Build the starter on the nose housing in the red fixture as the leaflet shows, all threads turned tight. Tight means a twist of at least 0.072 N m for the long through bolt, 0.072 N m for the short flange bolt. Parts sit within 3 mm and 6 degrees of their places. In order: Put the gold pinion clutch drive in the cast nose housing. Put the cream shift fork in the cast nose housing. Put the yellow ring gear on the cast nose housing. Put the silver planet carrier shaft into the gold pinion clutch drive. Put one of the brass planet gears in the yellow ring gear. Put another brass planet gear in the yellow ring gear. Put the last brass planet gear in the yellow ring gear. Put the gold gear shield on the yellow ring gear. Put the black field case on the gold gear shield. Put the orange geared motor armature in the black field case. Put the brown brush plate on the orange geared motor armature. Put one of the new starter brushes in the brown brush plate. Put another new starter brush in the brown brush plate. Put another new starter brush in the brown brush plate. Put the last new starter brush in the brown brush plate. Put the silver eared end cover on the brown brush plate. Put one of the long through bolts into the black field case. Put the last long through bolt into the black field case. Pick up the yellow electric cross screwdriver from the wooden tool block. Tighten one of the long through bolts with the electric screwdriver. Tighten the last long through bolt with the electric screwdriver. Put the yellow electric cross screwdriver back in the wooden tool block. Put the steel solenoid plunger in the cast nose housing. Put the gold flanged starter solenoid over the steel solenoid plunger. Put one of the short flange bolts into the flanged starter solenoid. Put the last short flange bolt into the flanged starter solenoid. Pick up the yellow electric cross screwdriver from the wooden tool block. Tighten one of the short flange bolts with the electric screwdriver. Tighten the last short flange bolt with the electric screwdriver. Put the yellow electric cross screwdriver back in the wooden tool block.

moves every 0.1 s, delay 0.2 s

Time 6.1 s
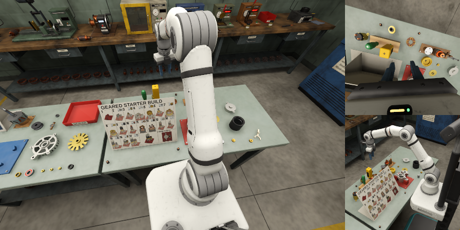C553 R482620421500600500588500548042e509536336 E485553

R462511523501497501500
R475511515501498501500
R485511509
R493507504
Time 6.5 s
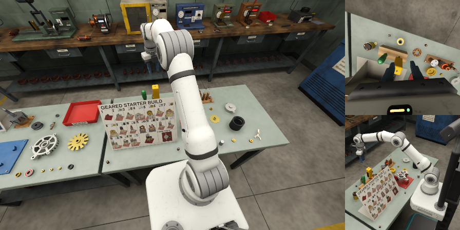C553 R466624430500600500585500552042e500549345 E485553

hold
hold
hold
hold
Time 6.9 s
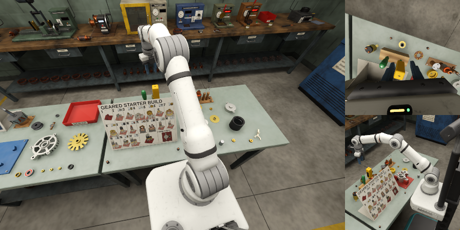C553 R465626431500600500585500552042e499551347 E485553

R500507501500497500500
R499516502500494500500
R498528503500490500500
R497537505500488500500
R497547505500485500500
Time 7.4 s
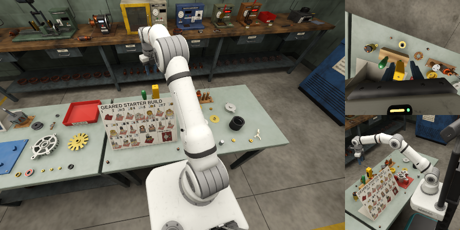C553 R464630432500600500582500557042e498553348 E485553

R497554506500483500500
R496555506500482500500
R496551505500483500500
R497543504501486500500
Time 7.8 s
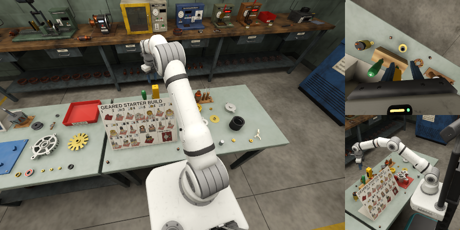C553 R463649434500600499568500573042e496562354 E485553

R498535503501489500500
R499525502500492500500
R499517502500495500500
R500509501
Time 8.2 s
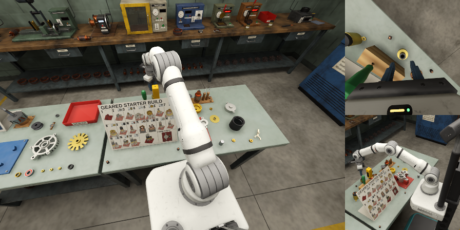C553 R462666436500600500554500584042e494570358 E485553

hold
hold
R500499500500499500500
hold
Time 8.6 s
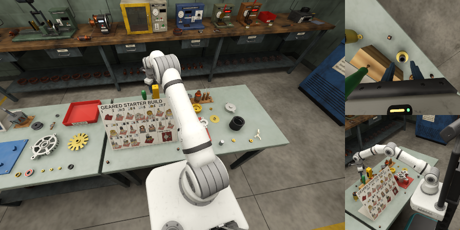C553 R462670436500600500551500586042e494572359 E485553

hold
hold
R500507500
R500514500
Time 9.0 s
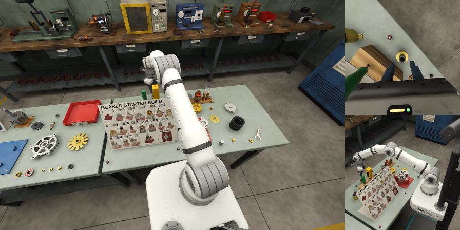C553 R462669436500600500550500587042e494572359 E485553

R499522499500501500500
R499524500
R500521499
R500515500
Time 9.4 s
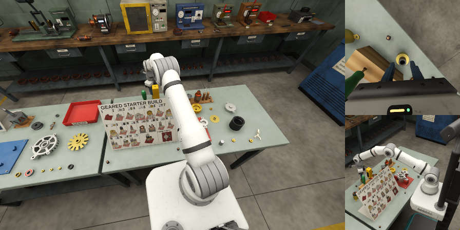C553 R461677436500600500551500586042e493576360 E485553

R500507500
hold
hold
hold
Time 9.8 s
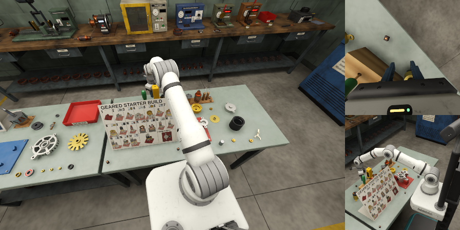C553 R461681436500600500551500586042e493578361 E485553

hold
R500490500
R501480499500501501500
R506469498500508501500
R513465497500516500500
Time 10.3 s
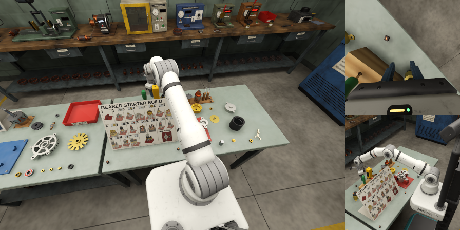C553 R462678436500600500551500586042e493576360 E485553

R520471496500524500500
R525482495500529500500
R526494494500532500500
R525500495500531500500
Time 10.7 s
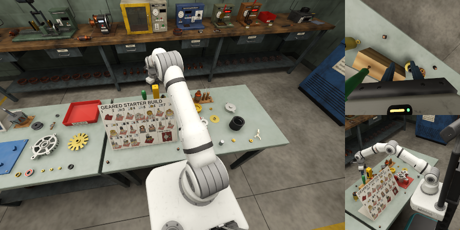C553 R469667435499600500574500567042e498566357 E485553

R521504495499527500500
R518507496499522500500
R513509497500516500500
R509508498500510500500
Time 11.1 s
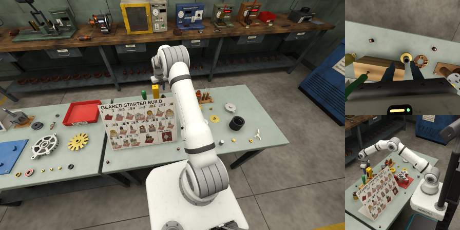C553 R478668433500600500595501531042e502563356 E485553

R504505499500505500500
hold
hold
hold
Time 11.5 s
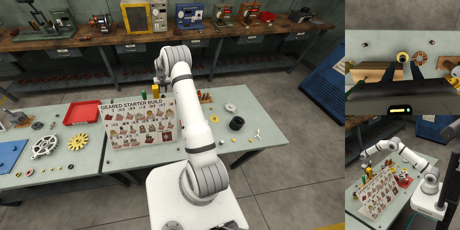C553 R480670432499600500597501525042e503563357 E485553

R500506500
R500513500
R500521499500500499500
R500523500
R500520500
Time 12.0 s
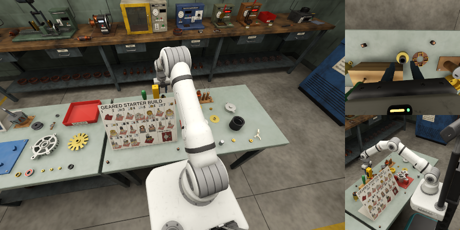C553 R480674432500600500597500525042e503565358 E485553

R500514500
R500506500
hold
hold
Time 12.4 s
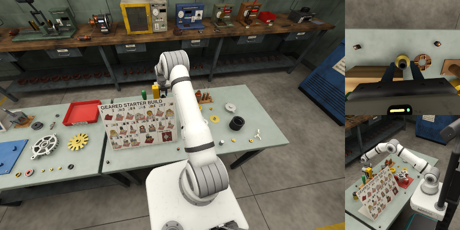C553 R480681432500600500597500525042e502569360 E485553

R500500499500500500460
R500500499500500500460
R500499500500500500460
R500499500500500500461
hold
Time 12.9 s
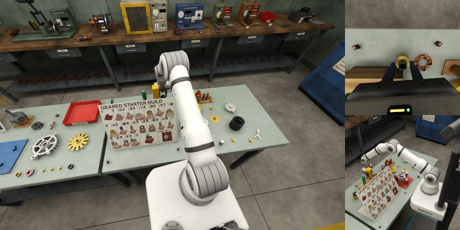C553 R480681432500600500597500525030e502569360 E485553

hold
R500499500
R500491500
R500481500
R500464500
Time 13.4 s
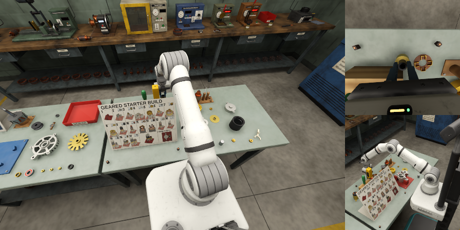C553 R480680432500600500597500525024e502568359 E485553

R501451499
R505442494
R510441486
R520450473500501500500
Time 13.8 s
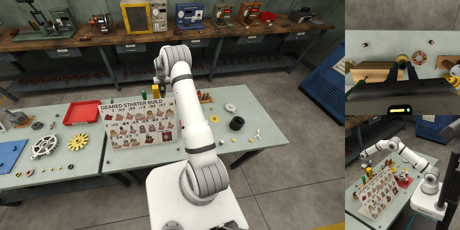C553 R480663431500600500597500525024e504559354 E485553

R529462461500502500500
R536474452
R538480449500502500500
R539487447499502500500
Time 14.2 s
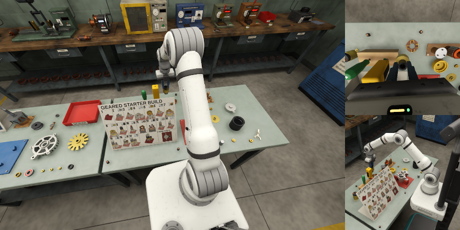C553 R491647418500600501597500523024e511540341 E485553

R539492447499503500500
R540496447
R539499446500502499500
R539502446500502499500
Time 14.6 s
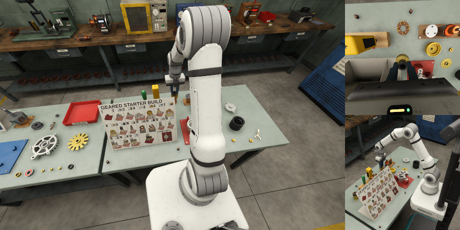C553 R506644397500600500598500520024e519527325 E485553

R539505447499503499500
R538508449499503500500
R536512452
R530515459500502500500
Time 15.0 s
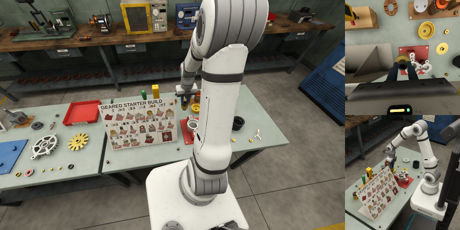C553 R522646376500600500599500517024e525520312 E485553

R523518468
R515518480
R508515490
R503508496
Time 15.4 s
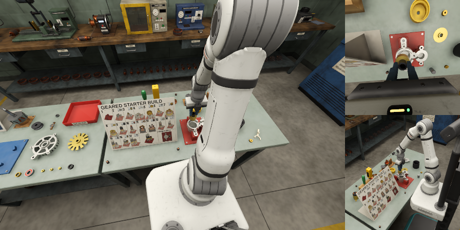C553 R532654362500600500599500515024e529519308 E485553

hold
hold
hold
hold
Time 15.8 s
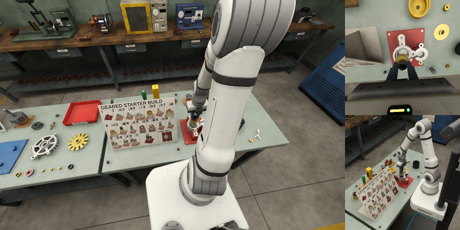C553 R532656361500600500599500515024e530520310 E485553

R501508501
R502517502
R502525501
R501526501
R500522499
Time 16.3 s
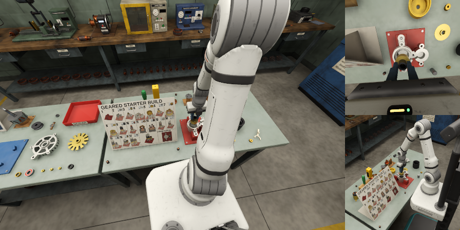C553 R533660362500600500599500515024e530522316 E485553

R500516499
R500511499
R500509499
R500510500
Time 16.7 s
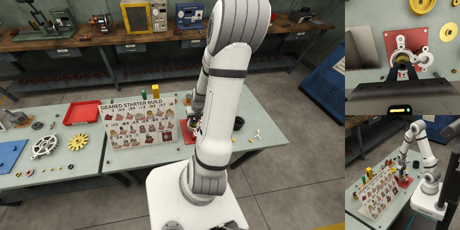C553 R533669362500600500599500515024e531526323 E485553

R500512500
R500514500
R500513500
R500508500
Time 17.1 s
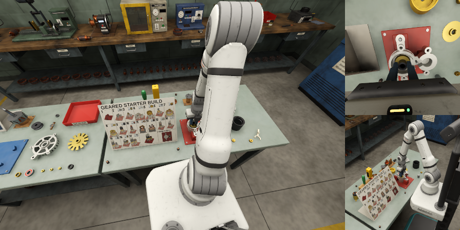C553 R533674362500600500599500515024e531529329 E485553

hold
hold
R500500499499500500510
R500500500499500500507
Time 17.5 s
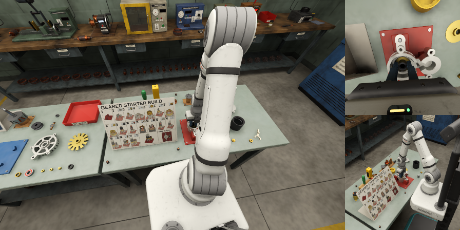C553 R533677362500600500599500515024e531531331 E485553

hold
R500498500
R500491499
R502483499
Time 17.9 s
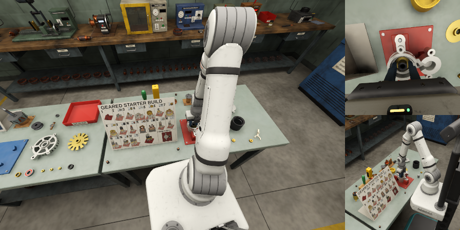C553 R533677362500600499599500515031e531531331 E485553

R510473499501502500500
R522467499500504500500
R540471498500506500500
R554480497500508500500
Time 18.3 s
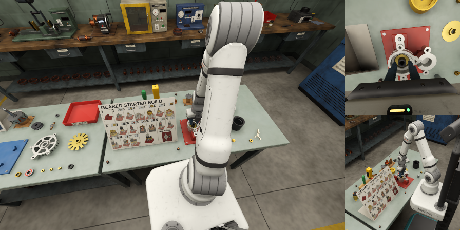C553 R537667362500600500599500513031e533525321 E485553

R562490496500510500500
R564495496500510500500
R565500496499510499500
R565504496499510499500
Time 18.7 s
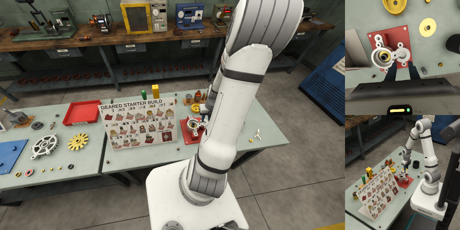C553 R557661361499600500600501502031e543523315 E485553

R565506496500510499500
R565508495500510499500
R565509496500510499500
R564511496500510499500
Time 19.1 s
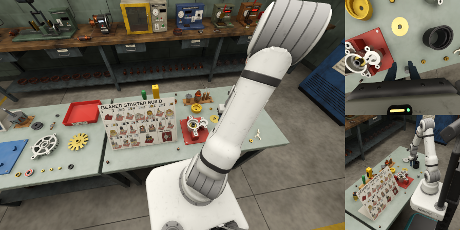C553 R582663359499600500599501488031e557527316 E485553

R564512496500510499500
R564514496500510499500
R563515496500510499500
R562517496500510499500
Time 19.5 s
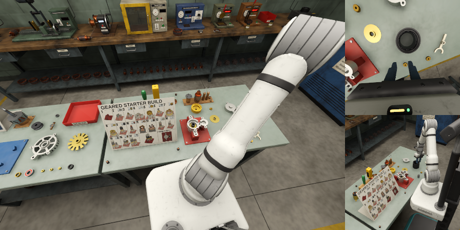C553 R608667358500600500597500475031e572535317 E485553

R560519496500510500500
R557521497500509500500
R548521498500507499500
R537520498500506499500
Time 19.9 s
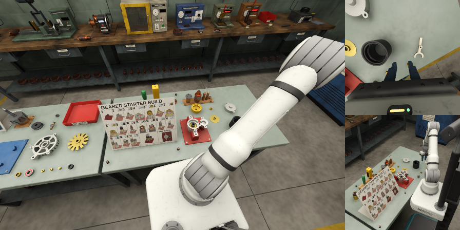C553 R632673356499600500592501461031e587546318 E485553

R524518499500504499500
R514515499
R506509500
hold
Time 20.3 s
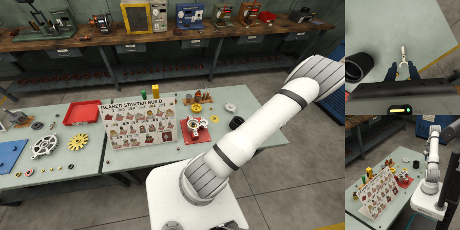C553 R646681355500600500589500455031e595555319 E485553

hold
hold
R499506501500501500497
R498512502
R498519503500500500500
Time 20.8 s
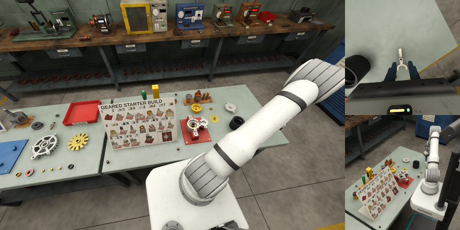C553 R647683355500600500589500455031e596556319 E485553

R498520504
R499517503
R500511501
R500506500
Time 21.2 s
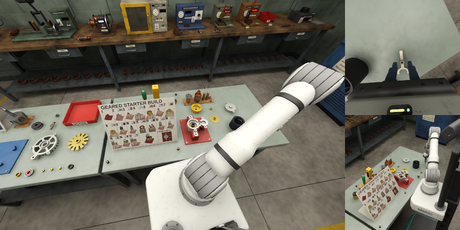C553 R646690357500600500589500455028e598561322 E485553

hold
hold
hold
R499500499500500500472
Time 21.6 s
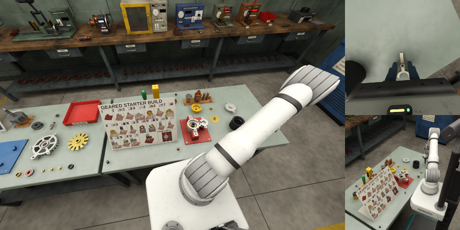C553 R646692357500600500589500455028e598562322 E485553

hold
R500500500
hold
hold
hold
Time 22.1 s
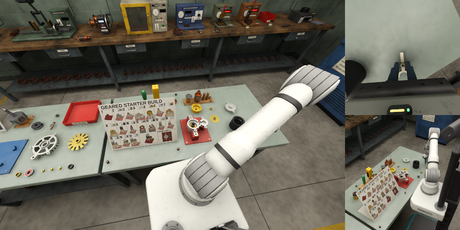C553 R646692357500600500589500455013e598562322 E485553

R500498500
R499491500
R497481500
R488470501500503500500
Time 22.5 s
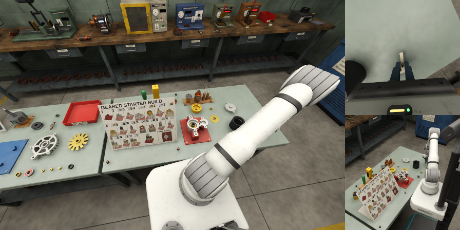C553 R646690357500600500589500455012e598561322 E485553

R478463502500506500500
R463461503500510500500
R452464503500513500500
R443470504499515501500
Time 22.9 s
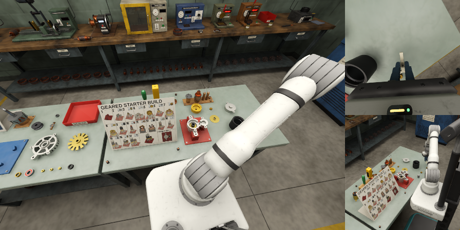C553 R638678357501600500585500448012e589549320 E485553

R440475504499516501500
R438480505500516501500
R437483505500516501500
R436486504500517501500
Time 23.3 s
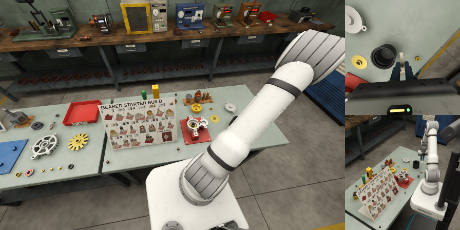C553 R611666359501600500570499429012e573536318 E485553

R436489504500517501500
R436491505500517501500
R435493505500517501500
R435495505500518501500
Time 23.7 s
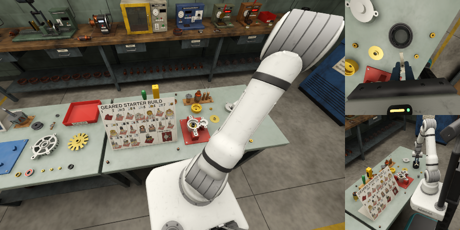C553 R586662361500600500551499414012e558528317 E485553

R435497505500518501500
R436500505500517501500
R439503505500516500500
R447506504500514501500
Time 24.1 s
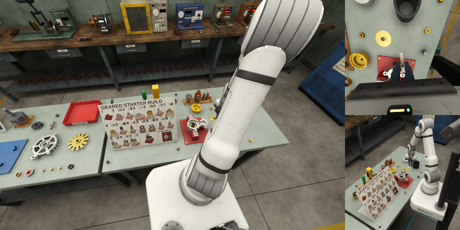C553 R563661362500600499532499405012e545524316 E485553

R458507503501511501500
R472509502500508501500
R482510502500505501500
R492508502
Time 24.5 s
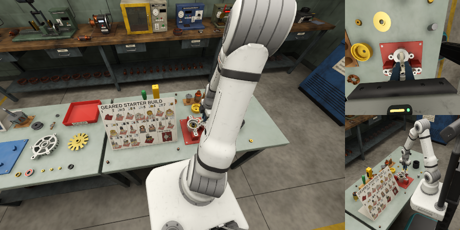C553 R546663363500600500516500401012e537524319 E485553

hold
R500500500
hold
hold
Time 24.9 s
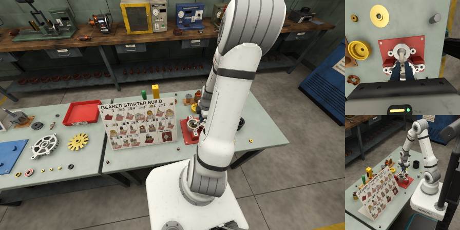C553 R543665363499600500514500401012e536525321 E485553

R500506500500500499500
R500512500
R499515500
R499512500
